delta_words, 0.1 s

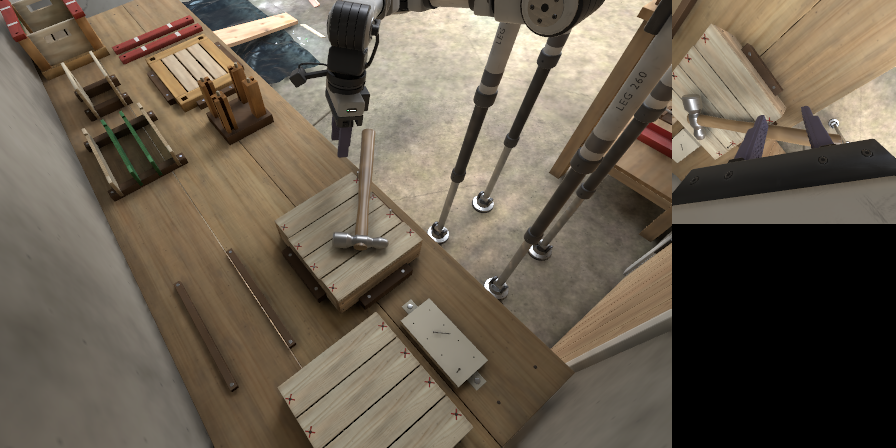R -31 550 552, -14 98 -17, -23 14 96, 48. Base. Camera 686, -6 84 54, 100 7 0

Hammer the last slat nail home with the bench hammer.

R right 7 away 3 tipnear 3 ccw 8 tipleft 4 B500500500
